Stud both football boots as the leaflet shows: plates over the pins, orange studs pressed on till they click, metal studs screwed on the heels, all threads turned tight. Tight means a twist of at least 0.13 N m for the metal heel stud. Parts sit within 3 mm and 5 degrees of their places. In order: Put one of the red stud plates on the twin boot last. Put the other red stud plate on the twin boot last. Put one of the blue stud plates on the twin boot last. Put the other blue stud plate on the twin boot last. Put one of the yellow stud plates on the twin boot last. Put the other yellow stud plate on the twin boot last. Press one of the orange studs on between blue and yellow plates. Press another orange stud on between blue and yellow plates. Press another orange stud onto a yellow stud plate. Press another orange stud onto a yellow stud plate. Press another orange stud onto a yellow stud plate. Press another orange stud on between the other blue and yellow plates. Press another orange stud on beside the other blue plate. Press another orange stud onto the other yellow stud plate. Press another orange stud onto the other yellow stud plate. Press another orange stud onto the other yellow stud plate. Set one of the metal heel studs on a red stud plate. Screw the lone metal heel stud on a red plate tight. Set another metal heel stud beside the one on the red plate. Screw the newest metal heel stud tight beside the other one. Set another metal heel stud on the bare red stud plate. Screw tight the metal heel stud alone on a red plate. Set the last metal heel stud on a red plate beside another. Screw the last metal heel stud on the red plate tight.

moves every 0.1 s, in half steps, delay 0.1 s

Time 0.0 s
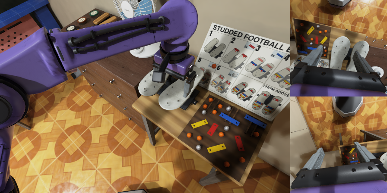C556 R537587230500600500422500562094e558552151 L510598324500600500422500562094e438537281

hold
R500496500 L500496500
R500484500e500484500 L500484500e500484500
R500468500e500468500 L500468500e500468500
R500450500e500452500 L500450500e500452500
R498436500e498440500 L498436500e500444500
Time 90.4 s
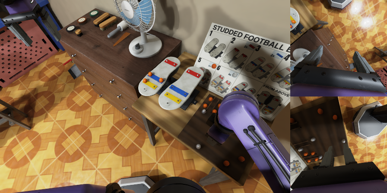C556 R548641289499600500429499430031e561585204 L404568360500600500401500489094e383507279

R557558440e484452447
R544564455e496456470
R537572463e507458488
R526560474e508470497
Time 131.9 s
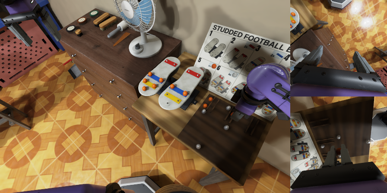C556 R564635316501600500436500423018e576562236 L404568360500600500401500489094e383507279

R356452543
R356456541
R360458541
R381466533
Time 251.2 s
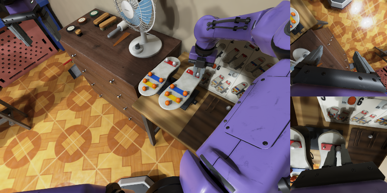C556 R542631363500600500589500455018e553536290 L403568360500600500401500489094e383507279

R500500500500638500500
R500500500500642500500
R500500500500642500500
R500500500500644500500
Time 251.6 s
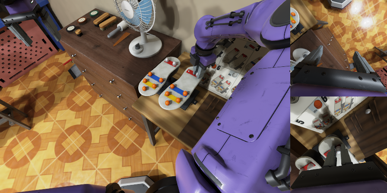C556 R542631362500600500534500406018e548531292 L404568360500600500401500489094e383507279

R500500500500644500500
R500500500500644500500e459476515
R500500500500642500500
R500500500500642500500
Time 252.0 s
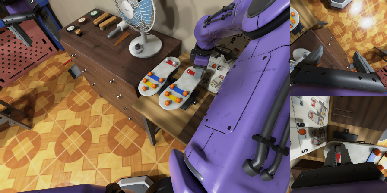C556 R542631362500600500449500414018e540526295 L404568360500600500401500489094e383507279

R500500500500642500500
R500500500500642500500
R500500500498642500500
R500500500500644500500
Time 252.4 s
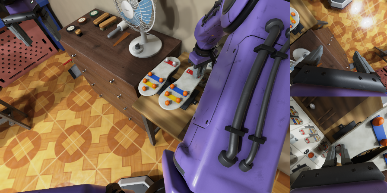C556 R542631362500600500403500475018e532523298 L404568360500600500401500489094e383507279

R500500500500644500500
R500500500500644500500
R500500500500642500500
R500500500500642500500
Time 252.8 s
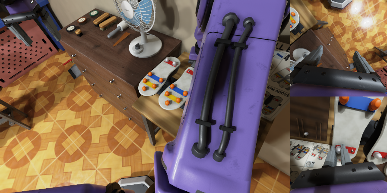C556 R542631362500600500414500551018e524522301 L404568360500600500401500489094e383507279

R500500500500642500500
R500500500500642500500
R500500500500644500500
R500500500500644500500
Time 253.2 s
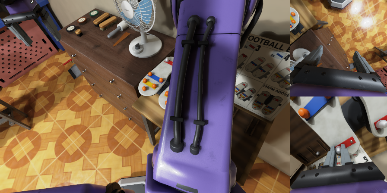C556 R542631362500600500465500593018e518522302 L404568360500600500401500489094e383507279

R500500500500620500500
R500500500500578500500
hold
hold
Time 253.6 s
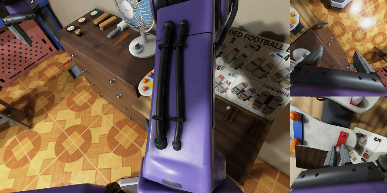C556 R542631362500600500525500597017e511524304 L403568360500600500401500489094e383507279

hold
hold
R500500500500532500500
R500500500500556500500
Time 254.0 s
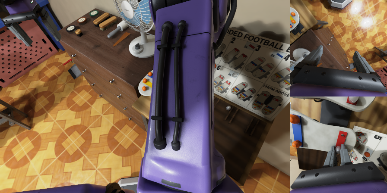C556 R542631362500600500529500596017e511524304 L404568360500600500401500489094e383507279

R500500500500556500500
hold
hold
hold
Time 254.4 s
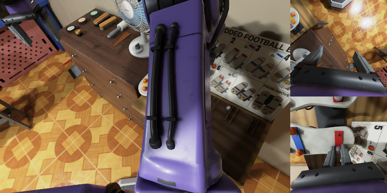C556 R542631362500600500551500586018e509525305 L403568360500600500401500489094e383507279

hold
hold
R500500500500502500510
hold
hold
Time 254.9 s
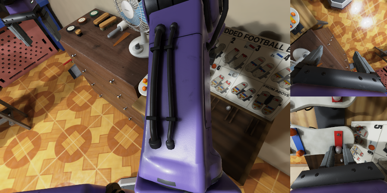C556 R542631363500600500552500586028e509525305 L404568360500600500401500489094e383507279

hold
R500488500
R500472500
R502448498500490500500
R506426494500474500500
